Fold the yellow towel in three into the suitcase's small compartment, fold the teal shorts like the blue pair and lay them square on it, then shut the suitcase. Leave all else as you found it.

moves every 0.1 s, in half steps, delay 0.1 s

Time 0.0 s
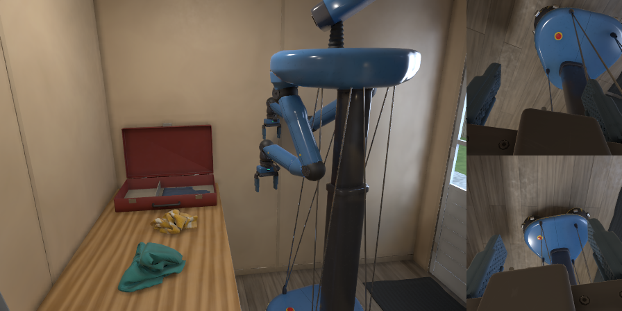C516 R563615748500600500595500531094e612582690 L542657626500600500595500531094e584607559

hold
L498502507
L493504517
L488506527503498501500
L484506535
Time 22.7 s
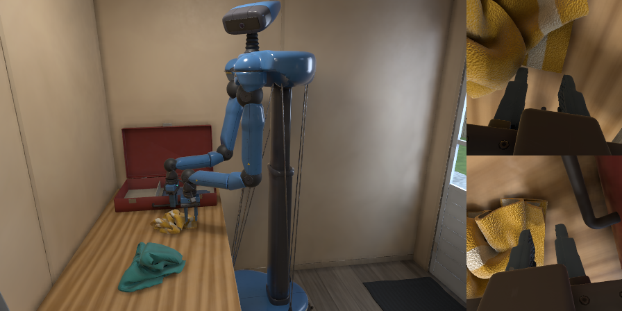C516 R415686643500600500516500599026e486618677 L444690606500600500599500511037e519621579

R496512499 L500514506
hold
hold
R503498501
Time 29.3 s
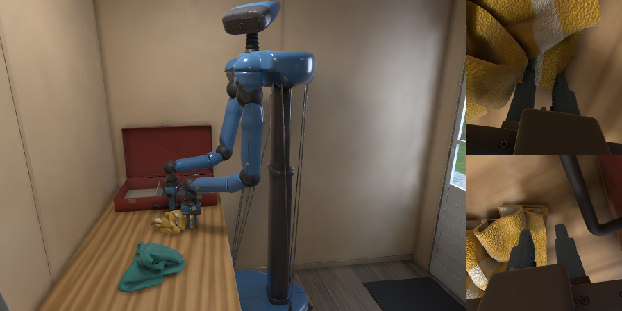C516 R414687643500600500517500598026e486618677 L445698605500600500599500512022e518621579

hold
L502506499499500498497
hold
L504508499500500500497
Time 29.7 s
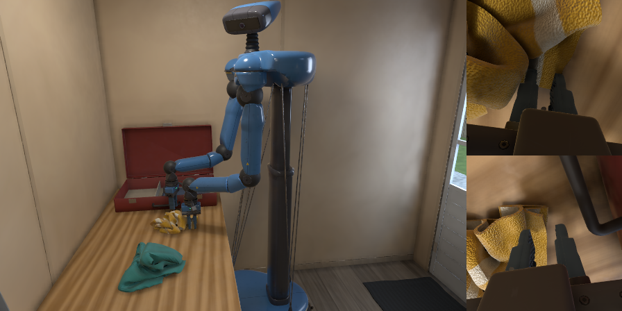C516 R414687643500600500517500598026e486618677 L445698605501600499599499512018e518621579

hold
L504506499499500498497
hold
hold
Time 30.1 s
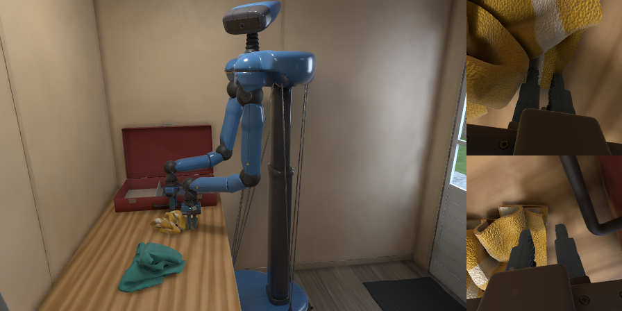C516 R414687643500600500517500598026e486618677 L445698605500600500599500512014e518621579

hold
hold
hold
hold
L504508499
hold
hold
L504506499
hold
L504508499
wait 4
L504506499499500498493
L504506499499500498493
L504508499499500498493
hold
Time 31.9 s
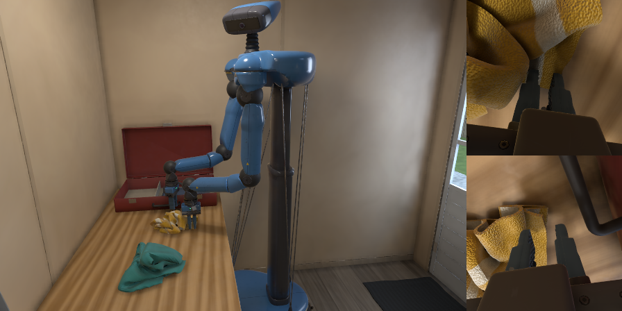C516 R414687643500600500517500598026e486618677 L445698605501600500599499512006e518621579

L504506499
hold
hold
hold
L504508499
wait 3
R497506499
R497510499
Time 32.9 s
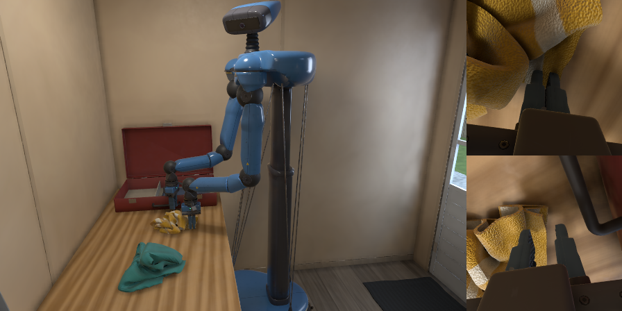C516 R414687643500600500517500598026e486618677 L445698605501600500599499512006e518621579

R497512499
R497512499
R498510501
R498510501
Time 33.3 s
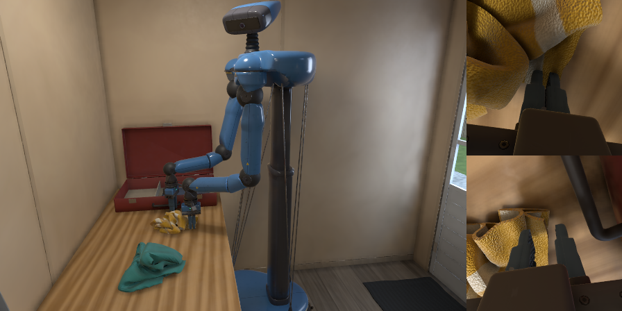C516 R414690643500600500517500598026e485618676 L445698605501600500599499512006e518621579

R497512499
R499512498
R500510500501500502500
R497510499
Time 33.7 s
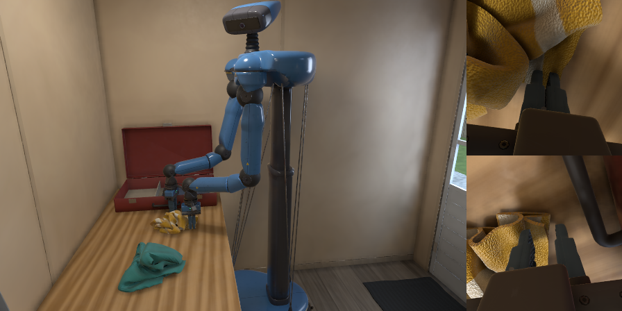C516 R414693643500600500517500598026e484617676 L445698605501600500599499512006e518621579

R497512499
R497512499
R498510501
hold
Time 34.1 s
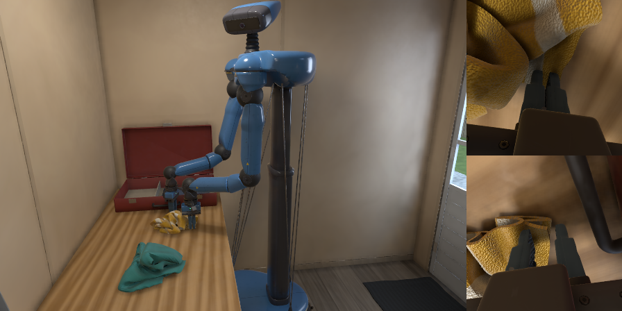C516 R413695642499600500517500598026e484617676 L445698605501600500599499512006e518621579

hold
hold
hold
R500500500500500500474
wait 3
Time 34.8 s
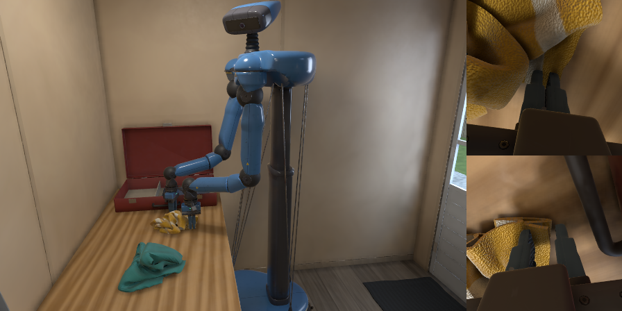C516 R413695642499600500517500598025e484617676 L445698605501600500599499512006e518621579

hold
hold
hold
hold
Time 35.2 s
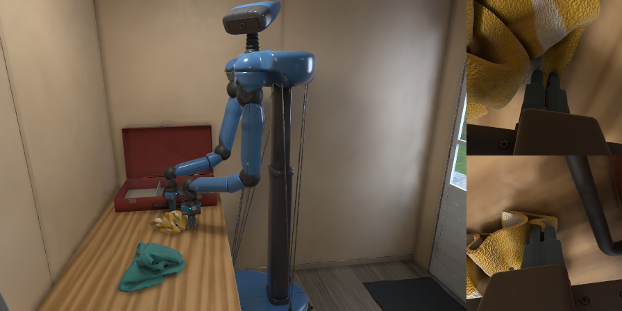C516 R413695642499600500517500598003e484617676 L445698605501600500599499512006e518621579

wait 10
R501490502500504500500
R502478506500510500500
R503468510499514498500
R506460513499518498500
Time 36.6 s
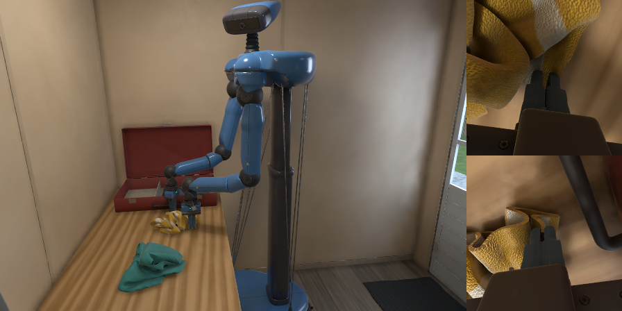C516 R414692643499600500522500597003e485618677 L445698605501600500599499512006e518621579

R511460515500524500500
R514462517502528499500
R516466516501530497500
R516468516499530498500
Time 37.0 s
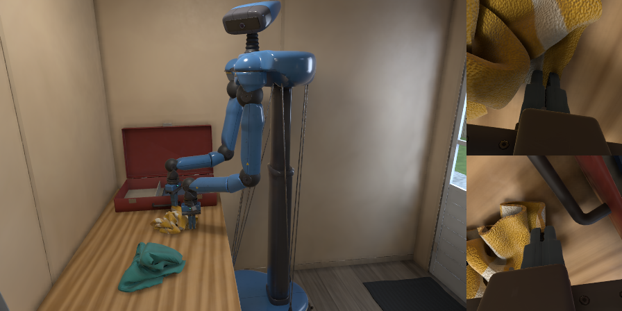C516 R416683647500600500540500591003e490619679 L445698605501600500599499512006e518621579

R516470518500530500500
R516472518500530500500
R518474517500530500500
R520474517500530500500
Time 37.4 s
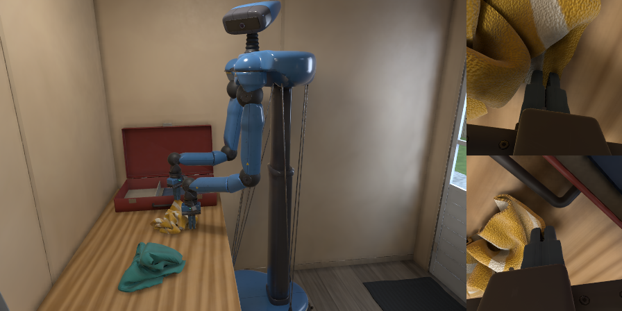C516 R420676651500600500561500580003e495620682 L445698605501600500599499512006e518621579

R522476516502530499500
R522478516502530499500
R522482516499530498500
R524484515499530498500
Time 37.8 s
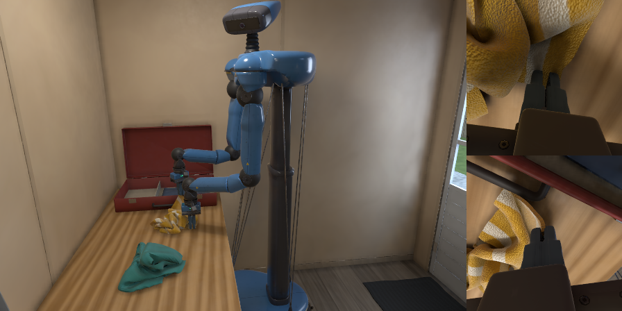C516 R425671654500600500577500563003e500620684 L445698605501600500599499512006e518621579

R524484515500530500500
R526486515500530500500
R528490514500530500500
R525492513502530499500
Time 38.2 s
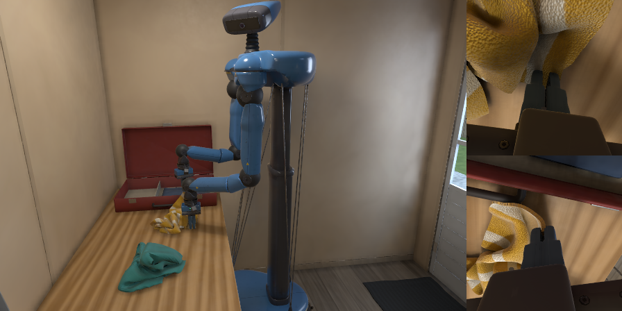C516 R431668658500600500590500543003e506621686 L445698605501600500599499512006e518621579

R523496511502526499500
R520498508500520500500
R517500507500514500500
R512498504500510500500
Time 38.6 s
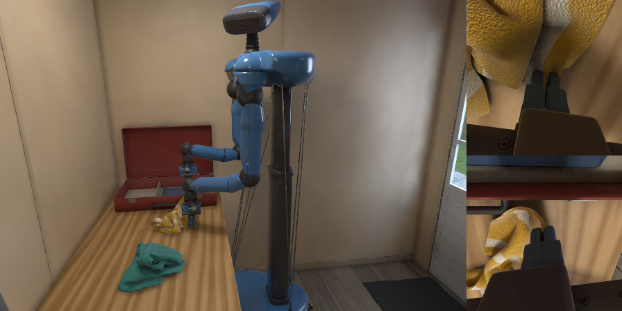C516 R436667660500600500596500527003e510620688 L445698605501600500599499512006e518621579

R505500503499506498500
R500500500
hold
hold
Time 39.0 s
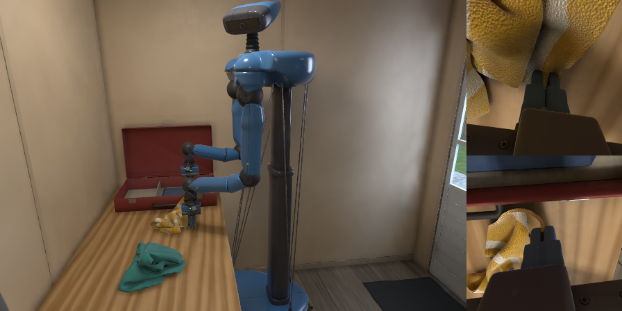C516 R437667661501600500597499523003e511620688 L445698605501600500599499512006e518621579

hold
hold
R502504499500502500500 L504500499500498500500
R504506499501504502500 L504490499500496500500
R506508498501504502500 L502480499500494500495
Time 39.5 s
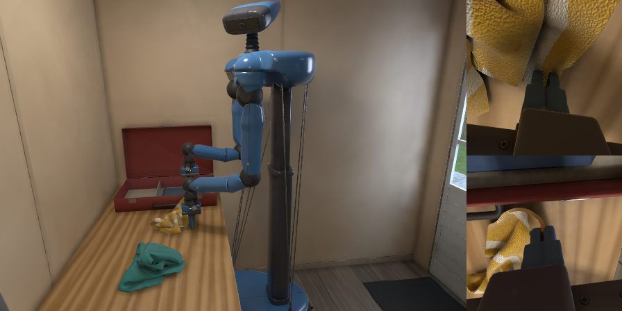C516 R438667660500600500598500522003e511620689 L445697605501600500599499513005e518621579

R506510498500504500500 L501472502500492500500
R504506499500504500500 L501480502
R502502499
hold
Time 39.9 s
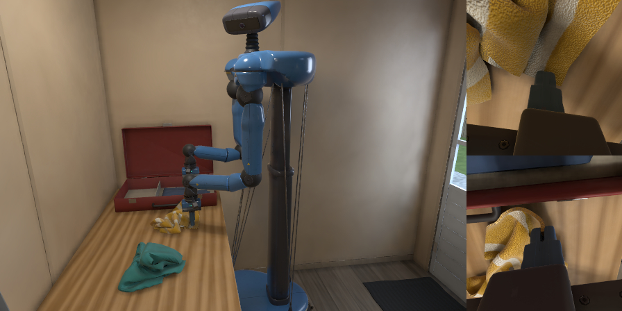C516 R438669660500600500598500520003e512620689 L445694605501600500599499517000e519621579

hold
hold
R502504499500502500500 L500494500500490500540
R504508499500504500500 L501488502500480500540
R506508498 L503488501500472500540
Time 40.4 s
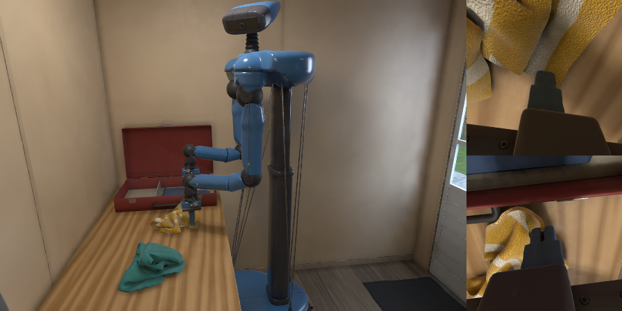C516 R439670660500600500598500518003e513620689 L445692605501600500597499524000e519621579

R505508496 L503490501500466500540
R503510497500502500500 L503490501500466500540
R503510497 L503492503500466500540
R504508499500502500500 L503492503500464500540
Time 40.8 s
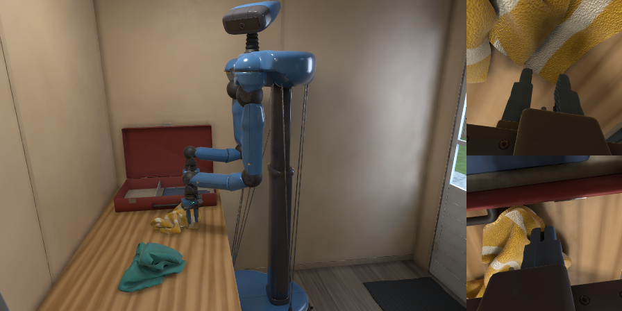C516 R440672659500600500599500517003e513620689 L446690606500600500587500549042e520621578

R504508499 L503492503500464500500
R503508497500502500500 L503492503500466500500
R503508497 L504494505500466500500
R502508499500502500500 L504494505500466500500
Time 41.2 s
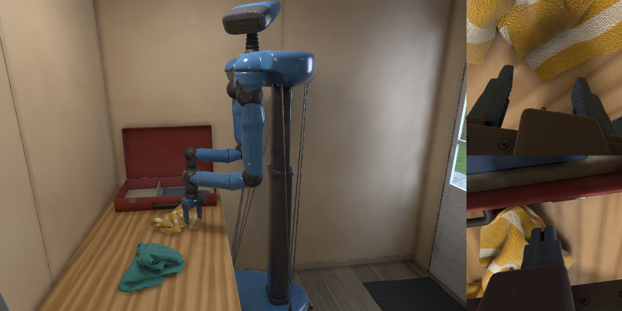C516 R440674659500600500599500516003e514620690 L447689607500600500571500571068e521621578

R502508499 L504494505500466500500
R501506497500502500500 L504494505500466500500
R503506497 L504496507500466500500
R502506499500502500500 L506496506500466500500
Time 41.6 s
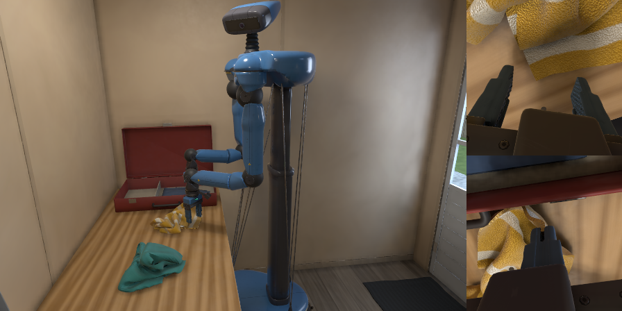C516 R441675658500600500599500515003e514620690 L448687608500600500549500587068e521621578

R502506499500504500500 L506496506500466500500
R501506497 L506496506500466500500
R501506497 L506496506500466500500
R502504499500502500500 L507498508500464500500
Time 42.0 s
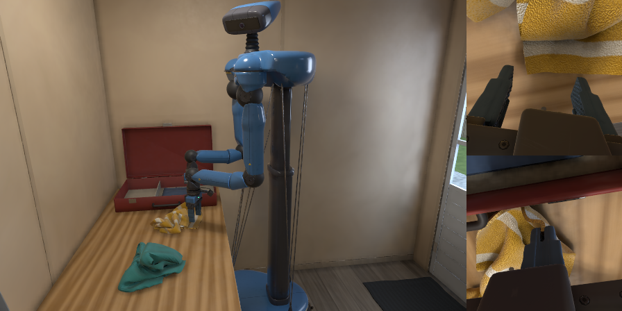C516 R441677658500600500599500513003e514620690 L449687609500600500525500597068e522621578

R502504499 L507498508500464500500
R502504499 L507498508500466500500
R501504497498502501500 L507500508500468500500
L506500506500474500500
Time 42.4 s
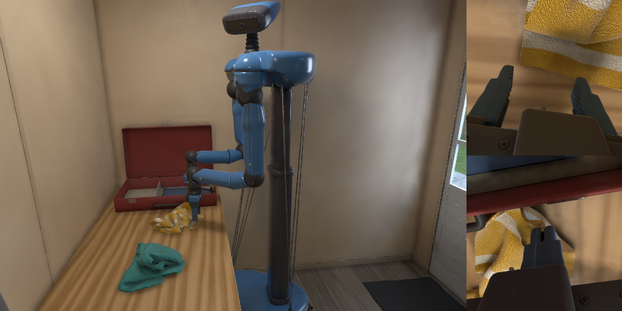C516 R441678658500600500599500512003e515620690 L450686611500600500498500600068e522621577

R500502500500502500500 L504500505500482500500
L501500504500490500500
hold
hold
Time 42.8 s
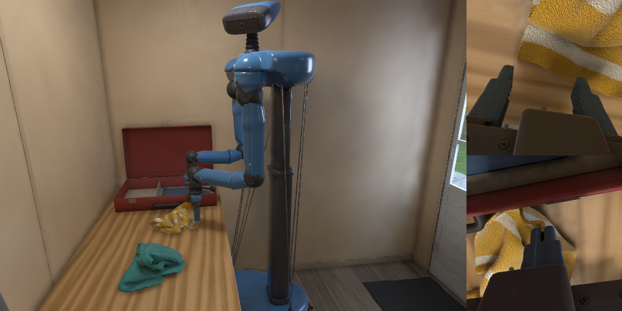C516 R441678658500600500599500511003e515620690 L451686612500600500489500599068e522620577

hold
L500512500500508500496
L498526501500518500500
L496534501500524500500
L494536502500526500500
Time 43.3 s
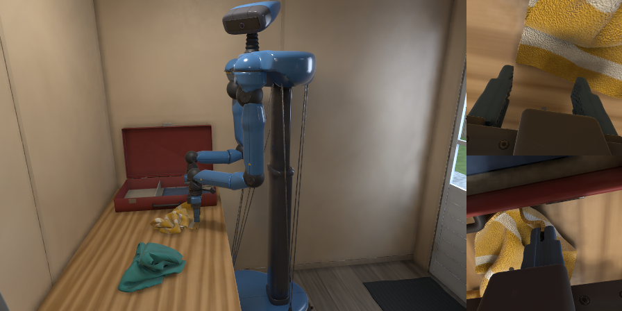C516 R441678658500600500599500511003e515620690 L451690612500600500498500600064e521621578

L494534502500524500500
L496528501501520502500
L500514500
L503504501500502500500
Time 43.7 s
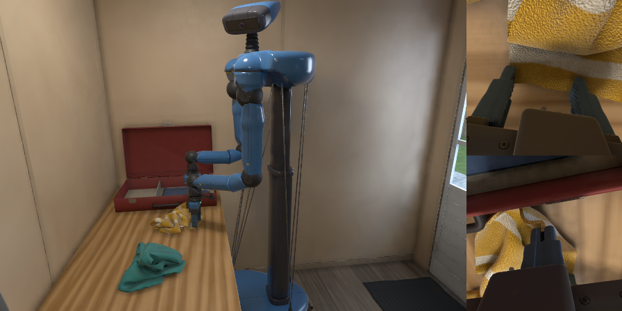C516 R441678658500600500599500511003e515620690 L450697612500600500514500599064e520621578

hold
hold
hold
L499502498
L499504498
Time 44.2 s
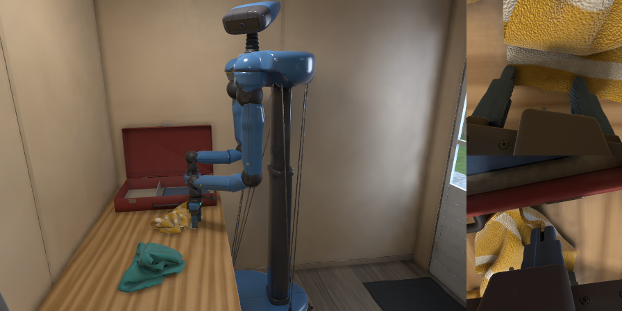C516 R441678658500600500599500511003e515620690 L450698613500600500514500599064e520621578

L500504500
L500506500
L500506500
L500506500
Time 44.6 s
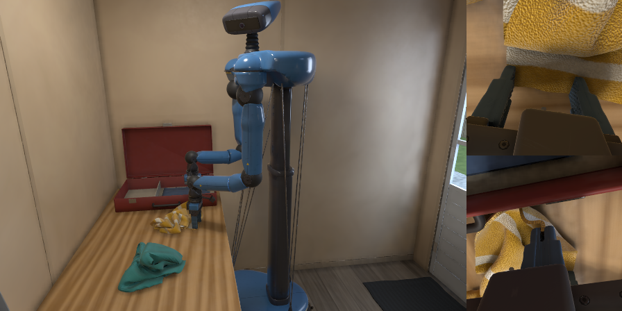C516 R441678658500600500599500511003e515620690 L450698612500600500514500599064e519621578

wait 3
L500506500500500500490
L500506500500500500490
L500506500500500500490
hold
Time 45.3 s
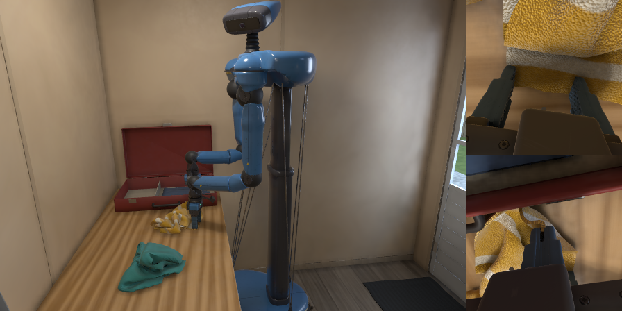C516 R442678658500600500599500511003e515620690 L450698613500600500514500599054e519621578

L502506499499500498490
L502504499500500500490
L502506499500500500490
L502506499500500500490
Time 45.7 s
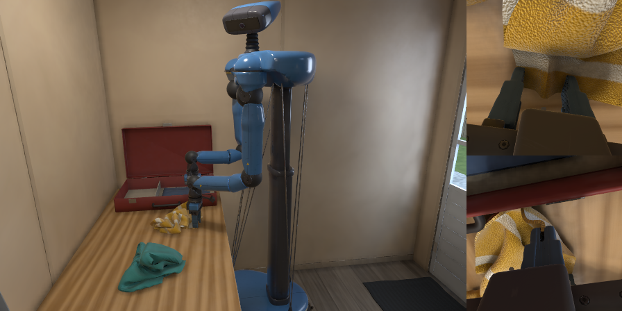C516 R441678658500600500599500511003e515620690 L450698613500600500514500599035e520621578

L501506497499500498490
L501506497499500498490
L502506499500500500490
L502506499500500500490
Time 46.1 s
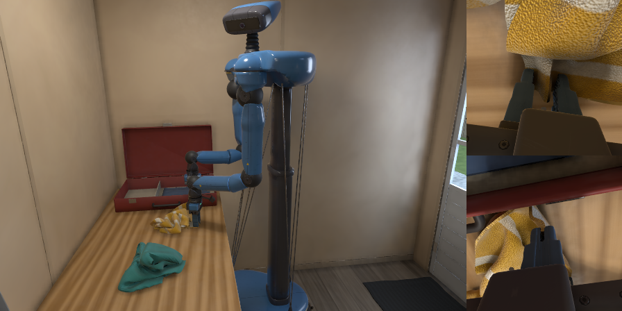C516 R441678658500600500599500511003e515620690 L450698613500600501514499599016e519621578

L502506499500500500492
L501506497499500498492
hold
hold
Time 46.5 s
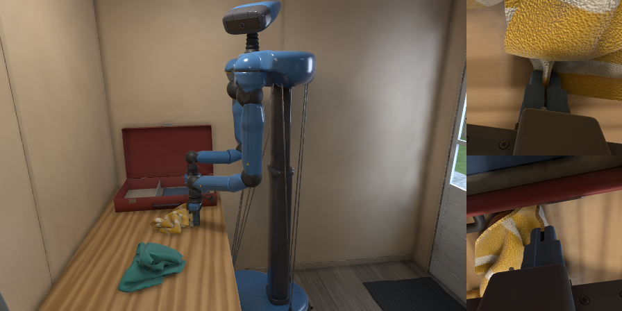C516 R442678658500600500599500511003e515620690 L450698613500600501514499599007e519621579

L501508497
hold
hold
L501506497
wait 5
L502508499
hold
L501506497
hold
hold
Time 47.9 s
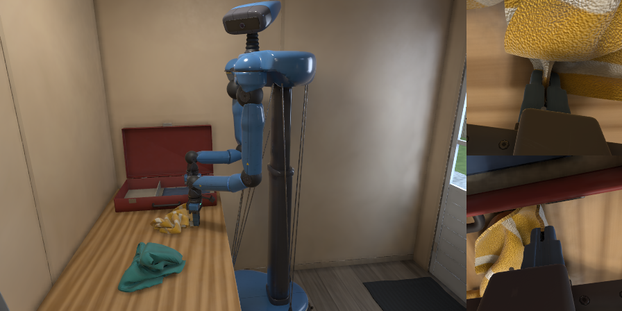C516 R442678658500600500599500511003e515620690 L450698613500600501514499599007e519621579

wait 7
L501508497
hold
hold
L501506497
hold
hold
hold
hold
L501508497
hold
hold
L501506497
hold
hold
hold
L501508497
hold
hold
L501506497
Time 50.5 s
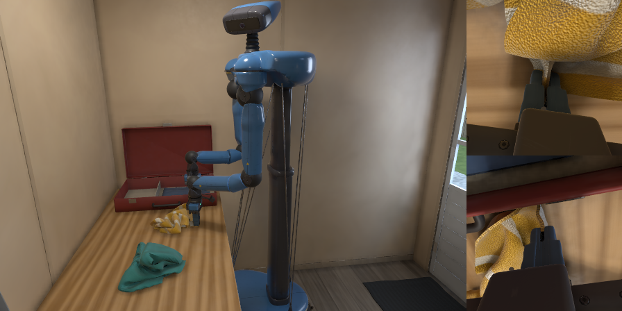C516 R442678658500600500599500511003e515620690 L450698613500600501514499599007e519621579

hold
hold
hold
L501508497
hold
hold
L501506497
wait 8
L499494498
L501484496498498501500
L500476494498496501500
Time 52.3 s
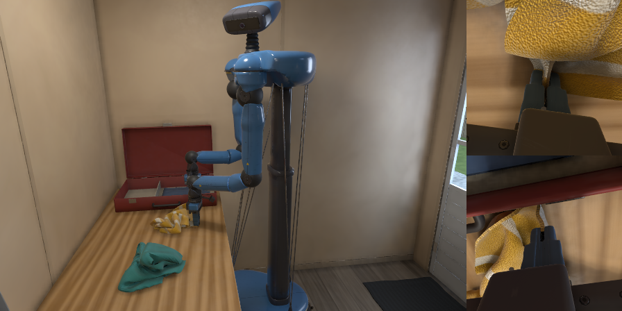C516 R441678658500600500599500511003e515620690 L449697612500600500514500599007e520621578

L499468496500496500500
L499462496500496500500
L499462496498496501500
L497468497498496501500
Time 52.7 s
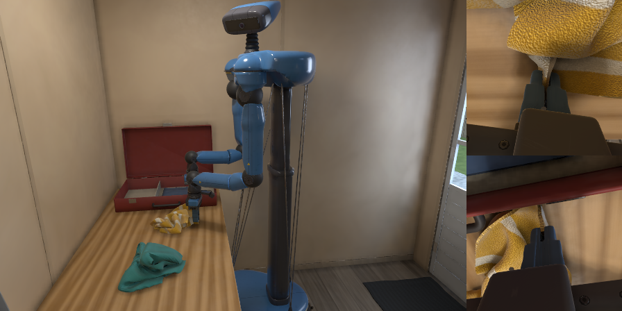C516 R441678658500600500599500511003e515620690 L449690611500600500511500599007e521621578

L497476497500496500500
L499488498
L500496500
hold
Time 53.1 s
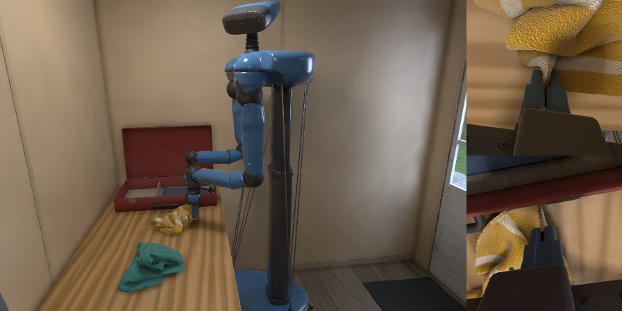C516 R441678658500600500599500511003e515620690 L449686611500600500509500600007e521621578

hold
hold
hold
hold
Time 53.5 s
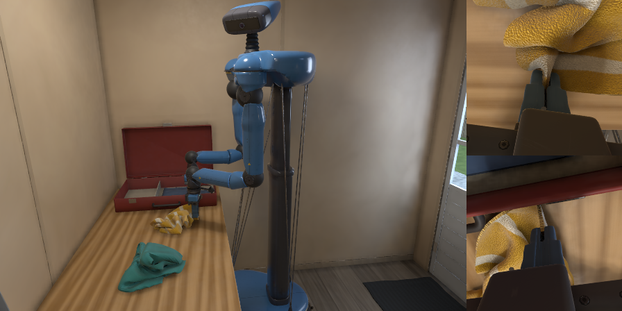C516 R441678658500600500599500511003e515620690 L449686611500600500509500600007e521621578

hold
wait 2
R499496498501500502500 L499492496501498502500
R497490497 L496486495499496503500
R496486495499500504500 L494480494499494504500
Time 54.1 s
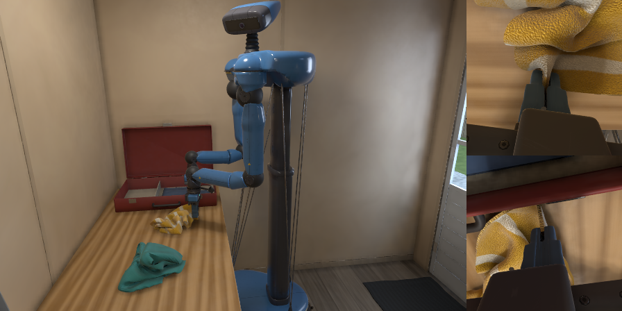C516 R441678658499600500599501511003e514620690 L449685610499600500508500600006e522621577

R494484494 L491474492499494504500
R494480494500500506500 L491468490499492504500
R491476492501500508500 L486462490500490506500
R489470491499500509500 L486456488501490508500
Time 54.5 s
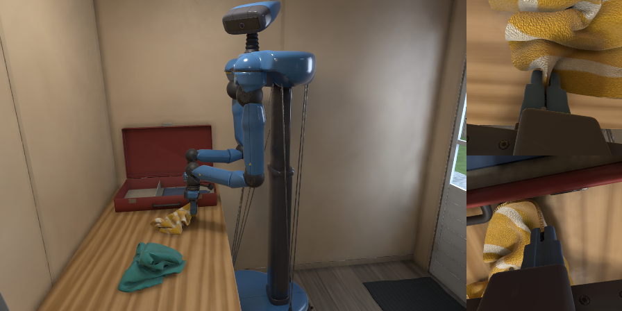C516 R440674656495600500599505512003e515620691 L446678609495600499502501600006e523620577

R487466487499500509500 L483450487501488510500
R486460488499500509500 L480446485499486511500
R480456490497500511500 L476442485499486511500
R476452491499502515500 L472438486500490513500
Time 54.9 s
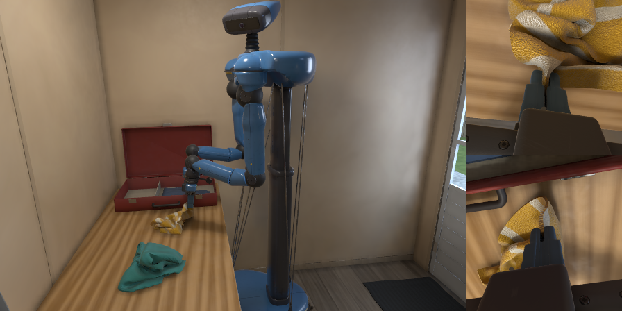C516 R437665654488599499599512512003e514620690 L442667606488599499493501600006e523620577

R473448490499502517500 L470438487499494517500
R472446490498500520500 L470440485497496522500
R468444492497500522500 L468442485497498522500
R465440490497500524500 L466440486497500522500
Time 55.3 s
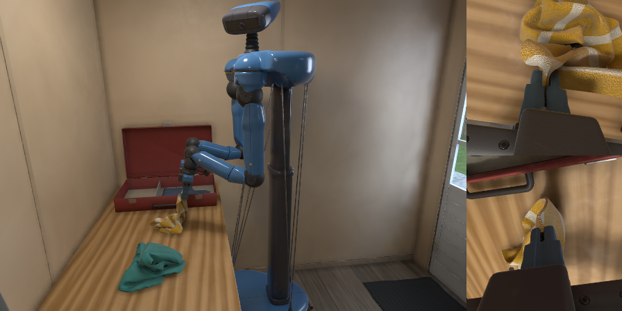C516 R430654652474597497596526511003e512620690 L436653602474597497488500599006e522621578

R465438488497500524500 L466438486497500524500
R464436487497500524500 L466440486497500524500
R463434489497500524500 L464440487497500522500
R463434491497500524500 L464436487497500522500
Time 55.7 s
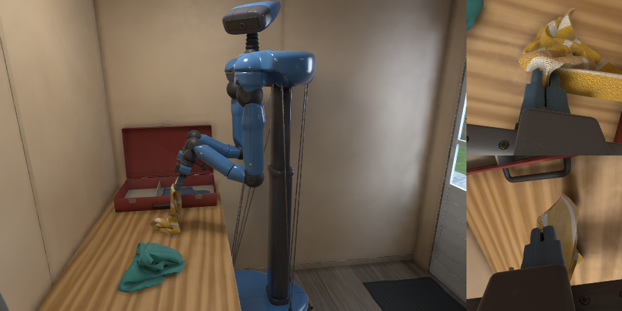C516 R422639649457590495590543510003e509621688 L428639599457590495488500599006e521621578

R465432488497500524500 L464432487497500524500
R465430488497500524500 L465432488496500527500
R468436492497500524500 L467436490495500525500
R480460496499500517500 L479460494499500515500
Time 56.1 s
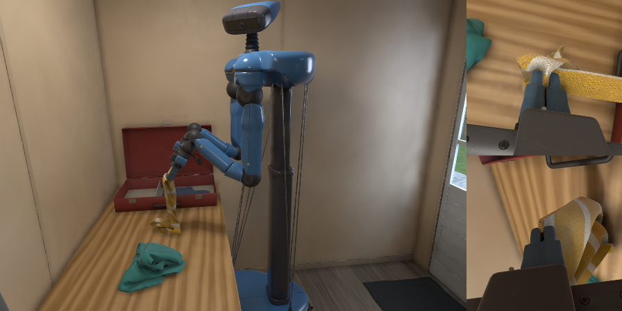C516 R414624646442581493580559509003e505621686 L420625596441581493489500599006e518621579

hold
hold
hold
hold
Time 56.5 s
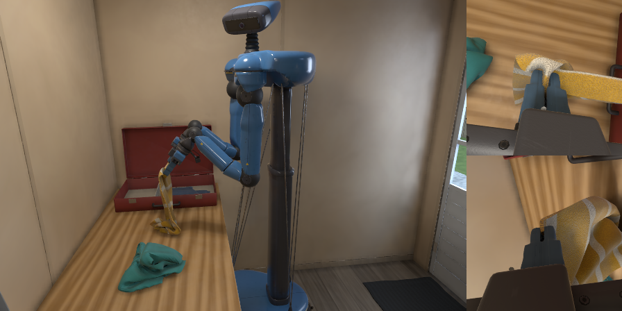C516 R413621646438578493577563509002e505621686 L418621596438578493489500599006e517621579

R500500500
hold
hold
hold
